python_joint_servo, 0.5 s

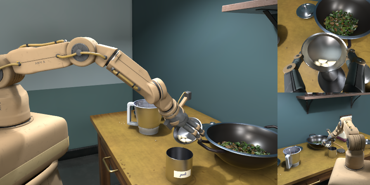R joints 70 70 58 53 37 -10, 343 -459 916, 62 -33 -71, -47 -88 0, 88, tips 0 -53 122, 10 50 123, -10 49 123. Torso joints 492. Camera -363 -572 1220, 90 37 -24, 38 -93 0
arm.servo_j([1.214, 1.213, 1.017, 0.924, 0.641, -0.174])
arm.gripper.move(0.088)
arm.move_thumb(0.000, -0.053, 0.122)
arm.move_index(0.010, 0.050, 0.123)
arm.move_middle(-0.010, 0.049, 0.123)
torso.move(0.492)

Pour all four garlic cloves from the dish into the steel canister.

arm.servo_j([1.247, 1.331, 0.797, 0.852, 0.704, -0.101])
arm.gripper.move(0.073)
arm.move_thumb(0.000, -0.041, 0.124)
arm.move_index(0.010, 0.042, 0.124)
arm.move_middle(-0.010, 0.041, 0.124)
